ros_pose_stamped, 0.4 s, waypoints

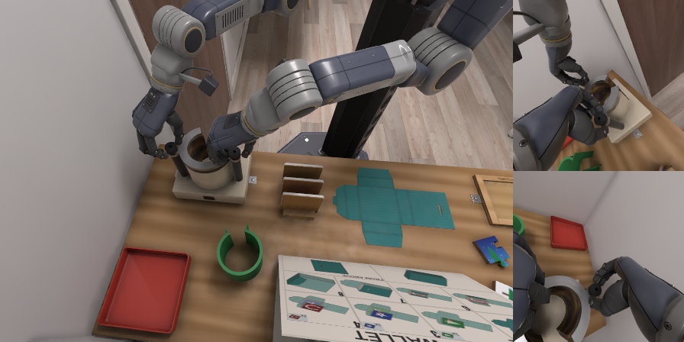R 616 -124 169, -1 1 -100, 100 3 -1, 28, tips 15 26 124, 24 68 125, 7 69 125, -10 43 56, -22 42 51. L 520 -11 167, 0 1 -100, -54 84 1, 29, tips 15 -25 124, 21 -68 125, 4 -69 125, -13 -64 122, -28 -66 110. Base. Camera 704 263 640, -33 -37 -86, -72 69 -2
right_pose: {position: {x: 0.6160, y: -0.1239, z: 0.1687}, orientation: {x: -0.696, y: -0.718, z: 0.000, w: 0.006}}
right_gripper: {position: 0.0281}
right_thumb: {thumb_x: 0.0155, thumb_y: 0.0257, thumb_z: 0.1239}
right_index: {index_x: 0.0239, index_y: 0.0684, index_z: 0.1251}
right_middle: {middle_x: 0.0066, middle_y: 0.0691, middle_z: 0.1254}
right_ring: {ring_x: -0.0103, ring_y: 0.0430, ring_z: 0.0560}
right_little: {little_x: -0.0220, little_y: 0.0419, little_z: 0.0509}
left_pose: {position: {x: 0.5199, y: -0.0113, z: 0.1675}, orientation: {x: -0.279, y: 0.960, z: 0.004, w: 0.000}}
left_gripper: {position: 0.0291}
left_thumb: {thumb_x: 0.0149, thumb_y: -0.0245, thumb_z: 0.1243}
left_index: {index_x: 0.0210, index_y: -0.0684, index_z: 0.1254}
left_middle: {middle_x: 0.0041, middle_y: -0.0689, middle_z: 0.1250}
left_ring: {ring_x: -0.0125, ring_y: -0.0639, ring_z: 0.1219}
left_little: {little_x: -0.0281, little_y: -0.0657, little_z: 0.1096}
base: {forward: 0.0000, left: 0.0000, turn_left: 0.000}

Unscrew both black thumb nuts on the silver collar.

right_pose: {position: {x: 0.6166, y: -0.1227, z: 0.1681}, orientation: {x: -0.902, y: -0.432, z: 0.002, w: 0.002}}
right_gripper: {position: 0.0288}
right_thumb: {thumb_x: 0.0155, thumb_y: 0.0249, thumb_z: 0.1239}
right_index: {index_x: 0.0239, index_y: 0.0686, index_z: 0.1251}
right_middle: {middle_x: 0.0066, middle_y: 0.0688, middle_z: 0.1253}
right_ring: {ring_x: -0.0103, ring_y: 0.0420, ring_z: 0.0580}
right_little: {little_x: -0.0220, little_y: 0.0409, little_z: 0.0519}
left_pose: {position: {x: 0.5203, y: -0.0102, z: 0.1688}, orientation: {x: 0.075, y: 0.997, z: 0.000, w: -0.003}}
left_gripper: {position: 0.0304}
left_thumb: {thumb_x: 0.0147, thumb_y: -0.0246, thumb_z: 0.1243}
left_index: {index_x: 0.0210, index_y: -0.0686, index_z: 0.1255}
left_middle: {middle_x: 0.0041, middle_y: -0.0699, middle_z: 0.1250}
left_ring: {ring_x: -0.0125, ring_y: -0.0707, ring_z: 0.1219}
left_little: {little_x: -0.0281, little_y: -0.0726, little_z: 0.1096}
base: {forward: 0.0000, left: -0.0001, turn_left: 0.000}
